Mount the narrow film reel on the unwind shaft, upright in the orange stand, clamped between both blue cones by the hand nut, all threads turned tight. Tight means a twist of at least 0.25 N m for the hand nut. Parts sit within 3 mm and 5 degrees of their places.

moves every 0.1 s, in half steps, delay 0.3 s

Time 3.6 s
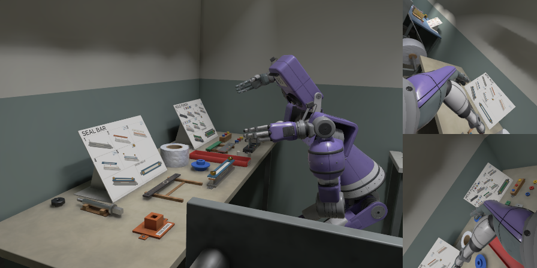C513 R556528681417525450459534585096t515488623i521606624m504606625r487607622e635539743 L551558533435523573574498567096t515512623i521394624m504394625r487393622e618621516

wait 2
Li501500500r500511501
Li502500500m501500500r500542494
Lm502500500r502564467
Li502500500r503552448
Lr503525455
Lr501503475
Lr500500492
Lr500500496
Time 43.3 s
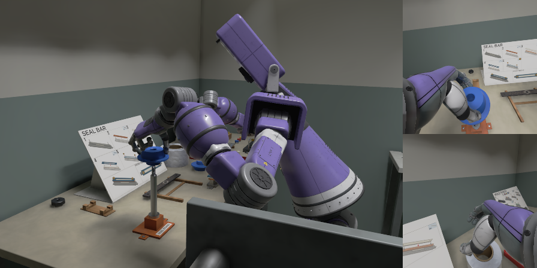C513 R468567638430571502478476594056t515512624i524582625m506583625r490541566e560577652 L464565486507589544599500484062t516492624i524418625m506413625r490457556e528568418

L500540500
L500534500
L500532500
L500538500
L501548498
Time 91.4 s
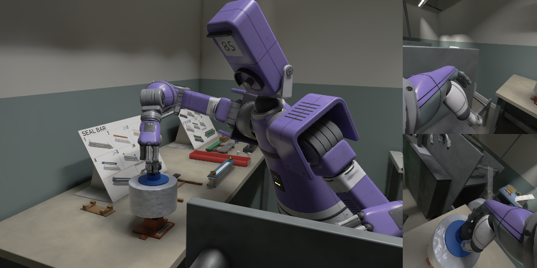C513 R464579487499600501493501400041t514518624i525574625m507575625r490540560e476535584 L564579385443572541575524562080t515501624i524405626m506405625r490460566e623603429

R498500499500604500500e457474430
R499500498500610500500r500501499
R499500498500614500500e454448381
R498498499499614502500e467446374
R500498500502612501500e485440377
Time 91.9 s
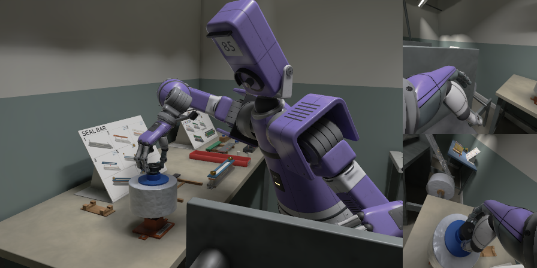C513 R464579487501600500418501443041t515518624i525574625m507575625r490542556e472529576 L564579385443572541575524562080t515501624i524405626m506405625r490460566e623603429

R498500499502614501500e499436385
R498498499502614501500e514434398
R500498500502608501500t502514498i499494499m499494499e521440417
R499498502502584501500t501503500i500499500m500498500
R499498502500556500500t500499500i500501500m500501500e506490471
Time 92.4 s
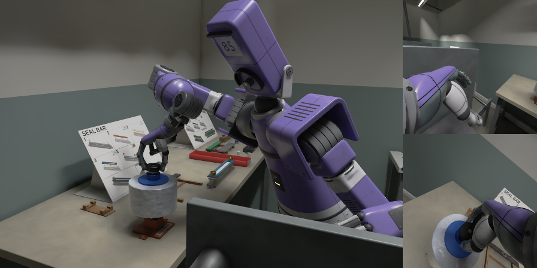C513 R464579487501600499405501531041t515518624i525574625m507574625r490543556e465515546 L564579385443572541575524562080t515501624i524405626m506405625r490460566e623603429

R500498500501530498500t500499500i500502500m501502500
R500500500t501499500i500503500m500503500
Rt501499500i500503500m500503500
Rt501496500i500505500m500505500r500499502
R500500500i499505500m500504500r500499505
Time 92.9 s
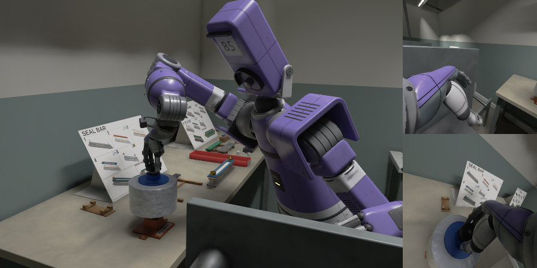C513 R464578487500600500454500589045t514515625i525575625m507575625r490543556e468507533 L564579385443572541575524562080t515501624i524405626m506405625r490460566e623603429

Rt500498500r500497506
R500500500500498500500r500498506
R500500500500480500500t500501500r500499505
R500500500500454500500r500500504
R500500500500426500500
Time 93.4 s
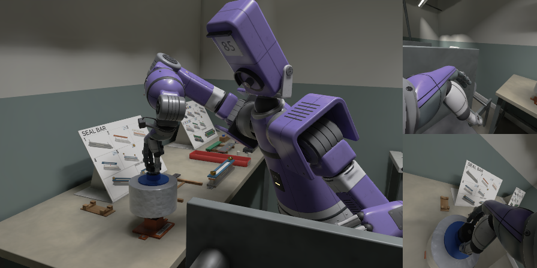C513 R464579487500600500454500589055t515511625i524581625m507581625r490541560e468507533 L564579385443572541575524562080t515501624i524405626m506405625r490460566e623603429

R500500500498404499500e505500564
R500500500498390499500
R502500501500386500500e501536606
R502500501500390500500
R500500500500390500500
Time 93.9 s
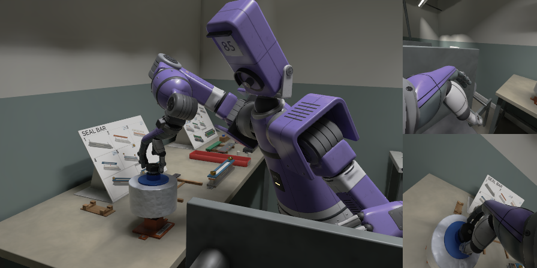C513 R464579487500600500417500555054t515512625i524581625m507581625r490540566e468507541 L564579385443572541575524562080t515501624i524405626m506405625r490460566e623603429

R500500500500390500500
R501500502498390499500
R499500502499398498500
R498500499499406498500e529536554
R498500499499408498500
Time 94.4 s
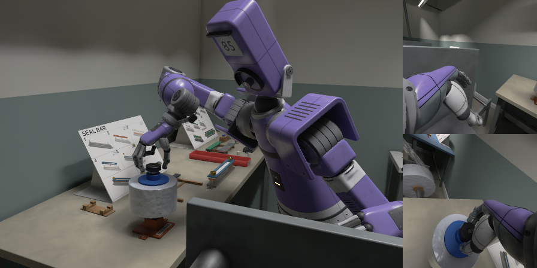C513 R464579487500600501410500456054t515512625i524581625m507581625r490540566e472520571 L564579385443572541575524562080t515501624i524405626m506405625r490460566e623603429

R498500499499412498500
R498500499499410498500e488530497
R498500499499404498500e473540478
R498502499501396498500t500501500i500499500m500499500
R501500498500402500500t500505500i500495500m500495500
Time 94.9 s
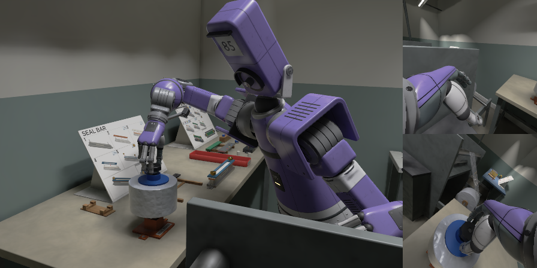C513 R464579487500600501478501402054t515512625i524581625m507581625r490540566e478530584 L564579385443572541575524562080t515501624i524405626m506405625r490460566e623603429

R501498498498420499500
R500500500501444498500t500505500i500495500m500495500
R500502500501464498500t500504500i500495500m500495500e481498470
R500502500502490501500i500498500m500498500
R499502502502512501500t500511498i499496499m500495498r500501498
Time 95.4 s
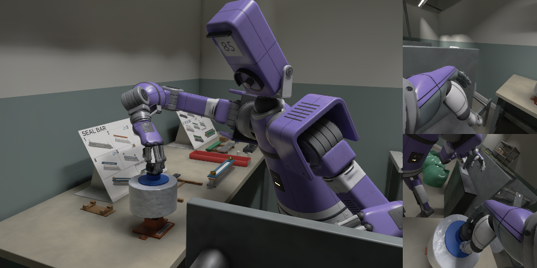C513 R464578487499600500559500419047t515515625i524578625m507577625r490540566e469537574 L564579385443572541575524562080t515501624i524405626m506405625r490460566e623603429

R499502502500538500500t501519496i499493498m499492497r500500497
R500502500500558500500t502519496i499492499m499491498
R500502500500576500500t503520496i499490499m500489498r500500497e533490551
R500500500500592500500r500500497
R502500501499596502500t502519496i499489498
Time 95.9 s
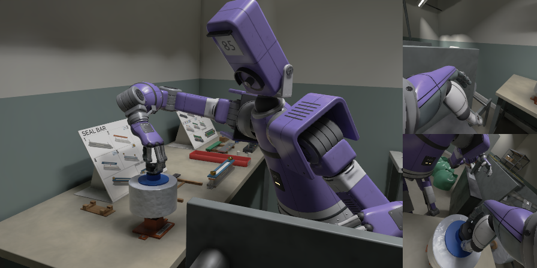C513 R464579487500600500561500421042t514519624i524575625m506575625r490540564e469537573 L564579385443572541575524562080t515501624i524405626m506405625r490460566e623603429

R502500501499596502500i499490498r500501497
R502500501498596499500
R500500500498592499500e500476494
R500500500500594500500t504520496r500501497e481478470
R500500500502600501500
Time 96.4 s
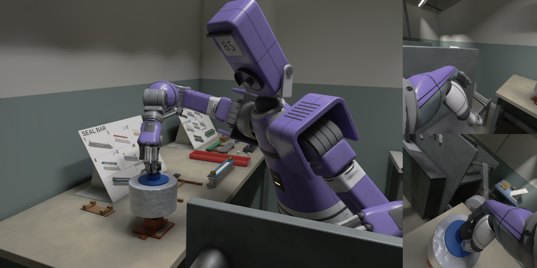C513 R464579487500600501484501401041t514519624i524574625m507575625r490540560e477534584 L564579385443572541575524562080t515501624i524405626m506405625r490460566e623603429

R500500500502608501500
R501500498501610502500e452450391
R501500498501612502500e460444375
R498500499502612501500e473450374
R498500499502614501500e488446378
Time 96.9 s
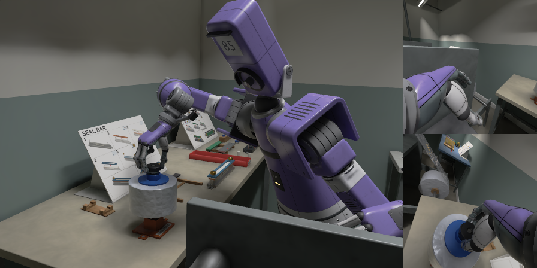C513 R464579487501600500412501452041t515519624i524574625m507575625r490542556e471528574 L564579385443572541575524562080t515501624i524405626m506405625r490460566e623603429

R498500499504612501500e508434390
R498500499504612501500t503518496i498492498m499491497r500501500e516440405
R500498500502596501500t501508499i499496500m500496499e513464431
R500498500502570501500t500499500i500501500m501500500r500499500e510478455
R498498499502524501500m501501500r500499500
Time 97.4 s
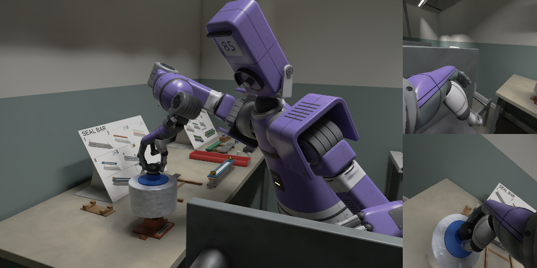C513 R464579487500600499414501551041t515519624i524574625m507574625r490542556e465513543 L564579385443572541575524562080t515501624i524405626m506405625r490460566e623603429

R500498500502474501500t501499500i500502500m500502500e506490508
R500500500501432498500t501499500i500503500m500503500
R500500500501404498500t500497500i500504500m500504500
R500500500500390500500t500495500i500505500m500505500r500499504e505506585
R502500501500388500500t500497500r500499505e502532604
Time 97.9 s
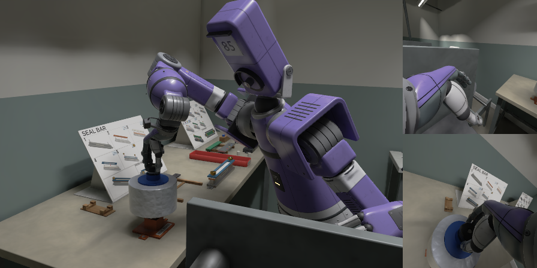C513 R464579487499600500441500581045t515516625i524575625m507576626r490542556e468507535 L564579385443572541575524562080t515501624i524405626m506405625r490460566e623603429

R502500501500390500500r500499508e499566620
R499500502500390500500
R499500502500390500500r500500504
R502500501501392498500r500500502
R500500500499398498500e539548584
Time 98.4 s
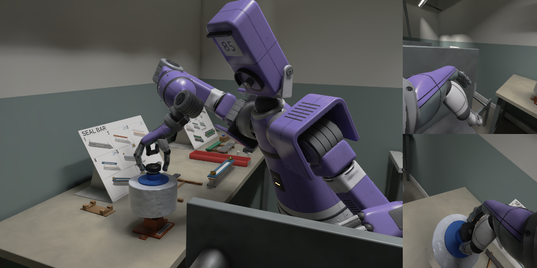C513 R464579487500600500400500497054t515512625i524581625m507582625r490541561e468514558 L564579385443572541575524562080t515501624i524405626m506405625r490460566e623604429

R498500499498404499500
R498500499498408499500
R498502499499412498500
R498500499499412498500e490528497
R498500499501404498500e474538480
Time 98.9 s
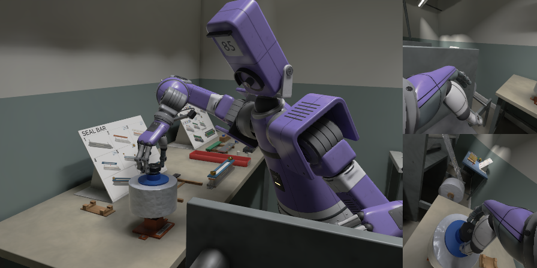C513 R465579487500600501446501416055t515512625i524581625m507582625r490540565e477528583 L564578385443572541575524562080t515501624i524405626m506405625r490460566e623603429

R500500500501394498500t500501500i500499500m500499500
R500500500499402498500t500505500i500495500m500495500
R500500500499418498500
R500500500500442500500t500505500i500495500m500495500
R500500500502460501500t500504500i500495500m500499500e481498470
